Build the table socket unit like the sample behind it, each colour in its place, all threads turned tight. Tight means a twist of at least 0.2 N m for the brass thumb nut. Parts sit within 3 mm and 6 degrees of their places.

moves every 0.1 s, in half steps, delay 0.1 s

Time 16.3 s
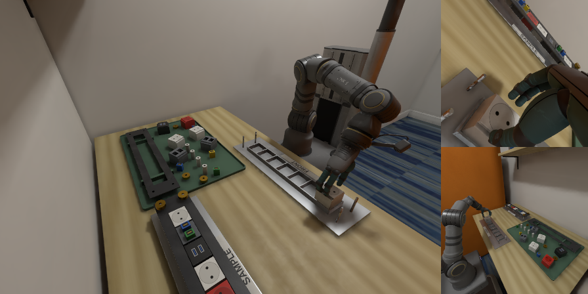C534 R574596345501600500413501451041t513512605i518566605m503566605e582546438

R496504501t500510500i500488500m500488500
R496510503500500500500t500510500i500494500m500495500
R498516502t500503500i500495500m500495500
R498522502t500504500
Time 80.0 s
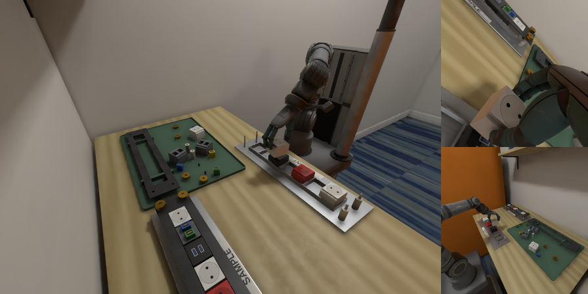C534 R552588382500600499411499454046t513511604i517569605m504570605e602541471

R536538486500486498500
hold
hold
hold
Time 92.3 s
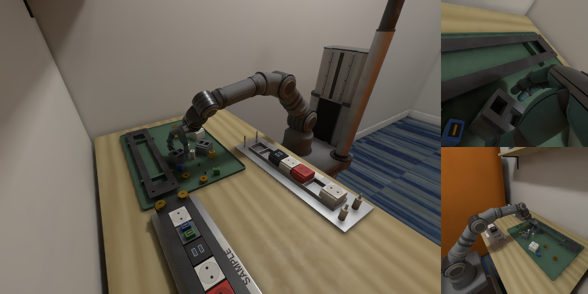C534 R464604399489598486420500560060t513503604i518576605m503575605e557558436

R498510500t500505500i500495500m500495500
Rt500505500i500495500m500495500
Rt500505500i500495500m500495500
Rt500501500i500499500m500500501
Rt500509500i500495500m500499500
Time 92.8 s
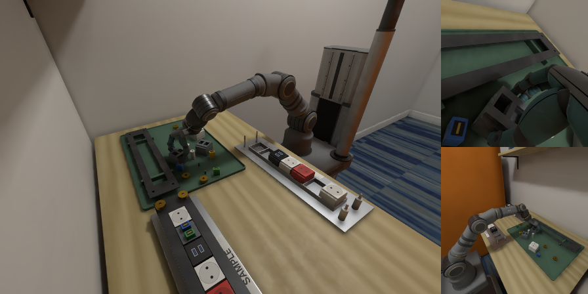C534 R464605399489598486420500560049t513508604i518570605m503570605e557558436

Rt501517498i499490499m500496499
Rt501522497i499487499m500493499
hold
R500494500t501522496i500485498m500492498
R502472500500498500500
R508444499500492500500
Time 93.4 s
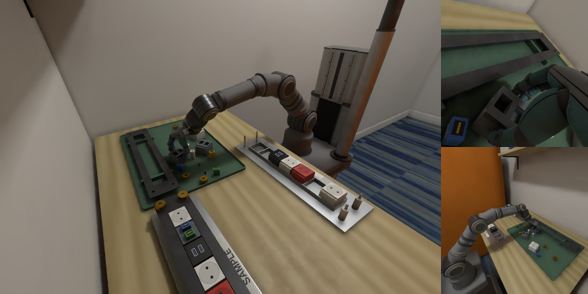C534 R464605399489599486420500560047t513510604i518569605m503569605e557558436

R532420488500482500500m501492499
R561412479500470500500
R592424466500464500500
R613444460500460500500
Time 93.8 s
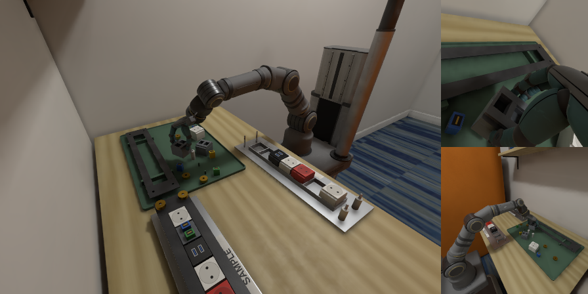C534 R472592396491598485413499550047t513510604i518569605m504569605e564552439

R626466454500460498500
R632480453500458498500
R634490453500458498500
R636496452500458500500
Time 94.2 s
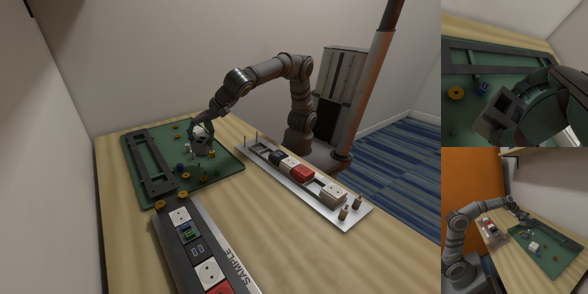C534 R490588390494598484405500532047t512510604i518569605m504569605e574546444

R636498452500458500500
R634500453500460498500
R634500453500460498500
R634500451500458498500
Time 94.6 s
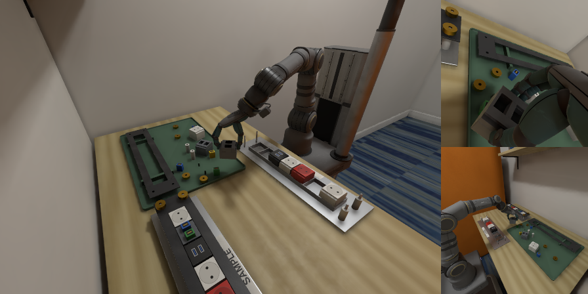C534 R511588382498598483400499509047t512510604i518569605m504569605e585541452

R634498451500458498500
R634498451500458498500
R634498451500458500500
R634500451500458500500
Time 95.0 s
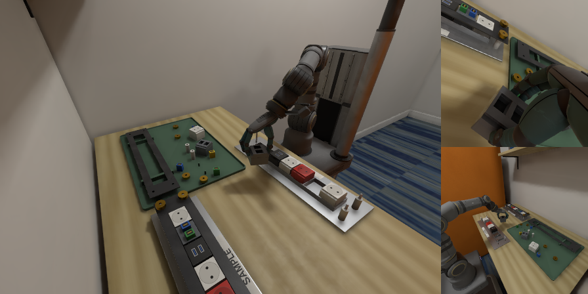C534 R533588373502598482401500486047t512510604i518569605m504569605e592540457

R634500453500460500500
R634500453500460498500
R634500451500460498500t503522496
R628504454500460498500
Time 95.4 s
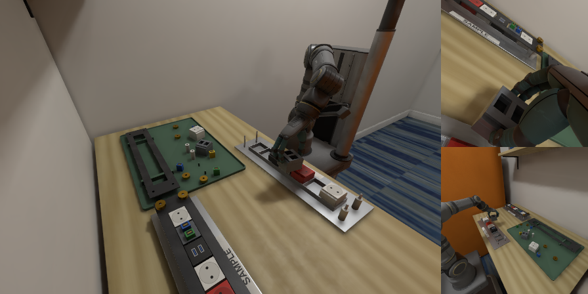C534 R555588365505598483406499465047t512510604i518569605m504569605e596540461

R603522462500466500500
R571540474500474500500
R538538485
R517524493500492498500
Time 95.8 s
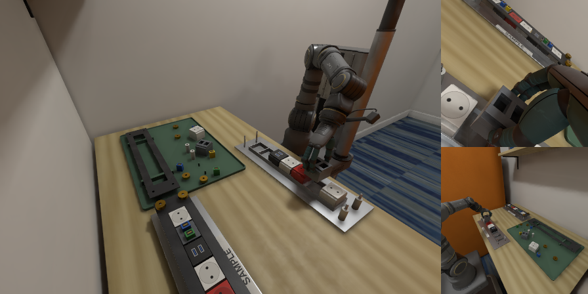C534 R570591360508598485414499449047t514510605i518569605m504569605e597540460

hold
hold
hold
hold
Rt500522496
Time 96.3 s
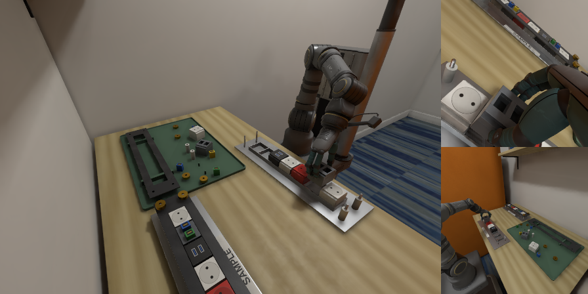C534 R572594359509598485415500447047t514510605i518569605m504569605e597540460

hold
R496498503
hold
hold
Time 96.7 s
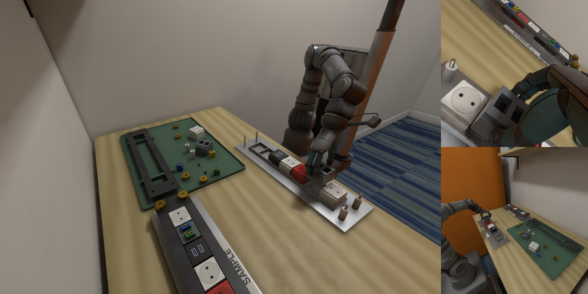C534 R572594359509598485415500447047t513510605i518569605m504569605e597540460

hold
hold
R496518501499498496500
R494534501498498490500
R492538501496498487500
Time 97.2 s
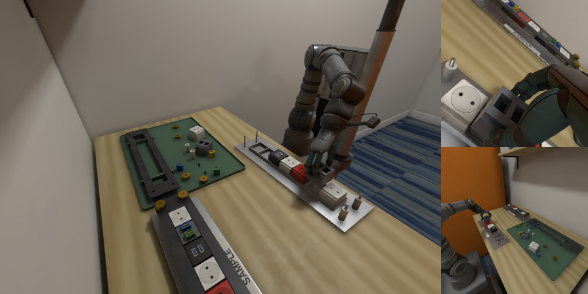C534 R572595359510598485416500446047t513510605i518569605m504569605e597540460

R492530503496500487500
R494522503496500490500
R494516503
R494510503
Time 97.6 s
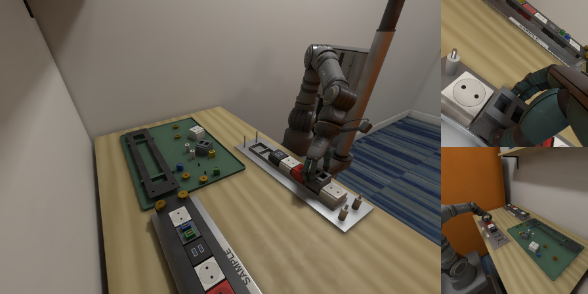C534 R571600359517597483416505446047t513510605i518569605m504569605e597540460

R492504503
R492502503
R492502501500500502500
R496504501503500504500
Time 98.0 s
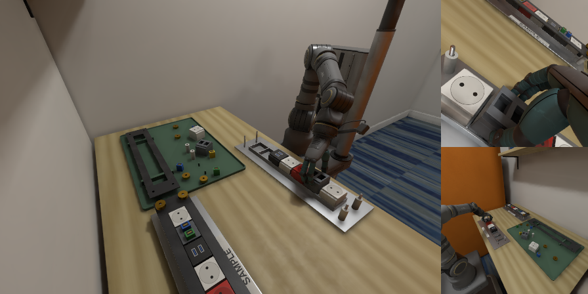C534 R570601360517597483416505446047t513510604i518569605m504569605e597540460

R498506500503500508500
R500506500504500510500
R502508500504500510500
R502508498504500510500
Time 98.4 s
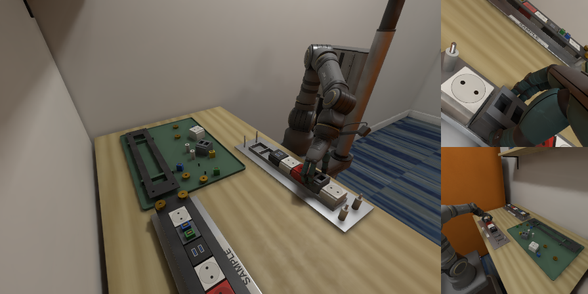C534 R571602360513598484416503446047t513510604i518568605m504569605e596540460

R502508498
R502510500
R500510500500500502500
R500510500
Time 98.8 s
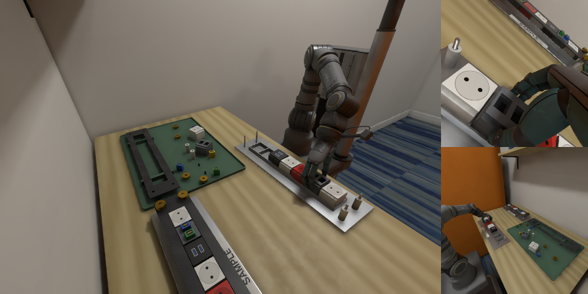C534 R571603359510598486416500446047t513510604i518569605m504569605e596540459

R500508500
Rt502522496i499487498m499492498
R498502500
hold
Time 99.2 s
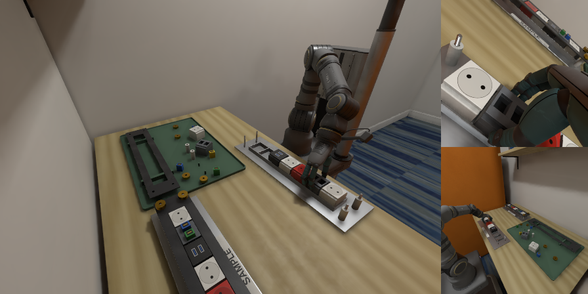C534 R571605359509599486416500446047t513510604i518569605m503569605e596540458

hold
Rt501511499i500493500m500496500
Rt500501500i501500500m501500500
R498498502t500499500i500501500m500501500
Rt500499500i500502500m500502500
Rt500499500i500502500m500502500
R498492500t500498500i500503500m500503500
R496468501500502500500t500494500i500505500m500505500
R488442502502506500500t500496500i500504500m500504500
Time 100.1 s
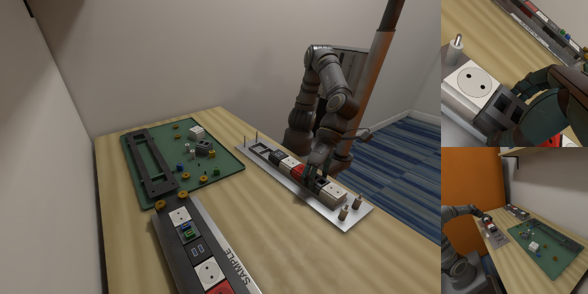C534 R571604359509599486416500446053t513507605i518572605m503572605e596540458

R459430511502514502500
R424430519505520503500
R393448526505526503500
R374466532507528503500t499503500i500497500m500497500
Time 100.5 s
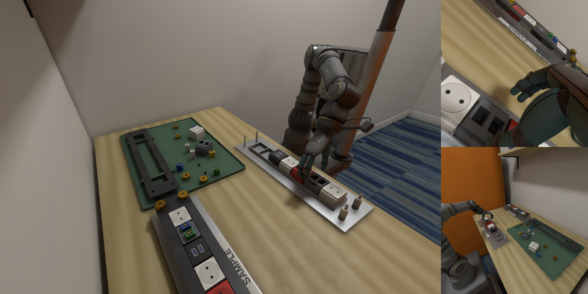C534 R564594361507599487412500453060t513503605i518576605m503575605e596540459

R364484535507530503500t499509500i500491500m500492500
R360492536507530503500t500512500i500488500m500488500
R360498536505530503500t500511500i500489500m500489500
R360500536505530503500t500503500i500498500m500499500
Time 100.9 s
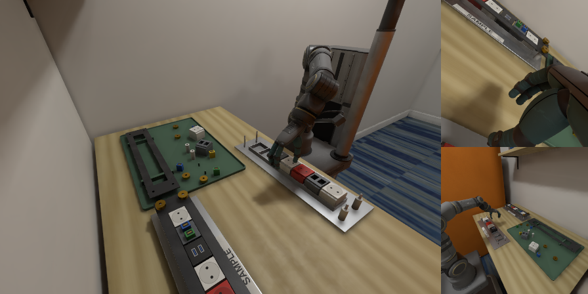C534 R546591366505599489406500465046t513510605i518568605m503568605e593540457

R358500536506530501500t500509498i500494499m500497499
R358500536506530501500t500502500i500498500m500498500
R358500536506532501500t500503500i500496500
R358500536507532503500t501509499i500492499m500495500
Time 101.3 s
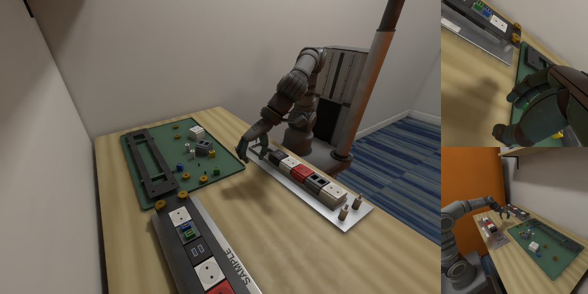C534 R524591371502600491402501481031t513518604i518561605m503563605e587541451

R360500536507530503500t500502500i500499500m500499500
R360500534507530503500t500498500i500503500
R360500536506530501500
R360500534506530501500
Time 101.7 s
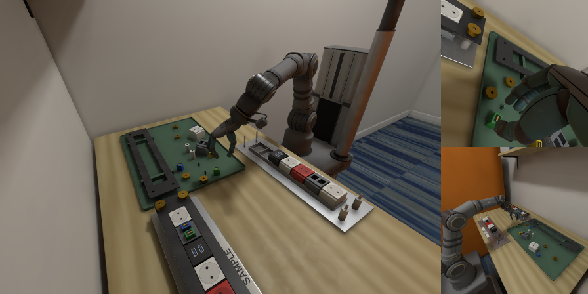C534 R502591377501600495400500498026t513521604i518559605m503560605e577545444

R360500536506530501500
R364502534506530501500
R381514530504526501500
R405522524504522501500
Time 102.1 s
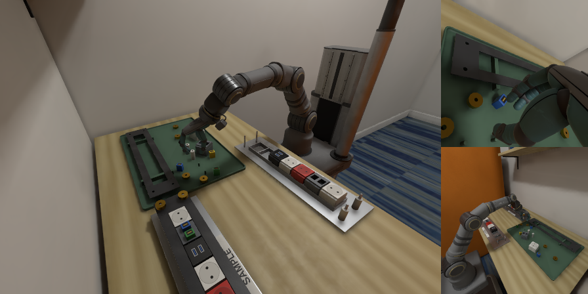C534 R477591383500600499401501517031t513518604i518561605m503561605e559559433

R440520516502514502500
R469512507
hold
hold
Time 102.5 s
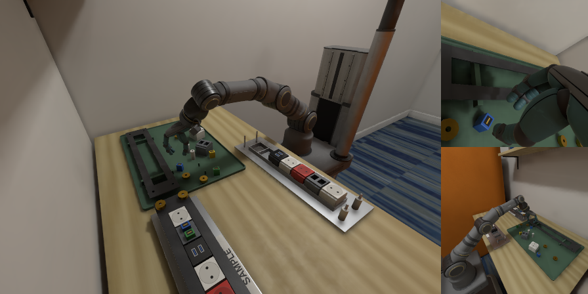C534 R468594385500600500403500524031t513518604i518561605m503561605e553567429

hold
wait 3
R500498502
hold
hold
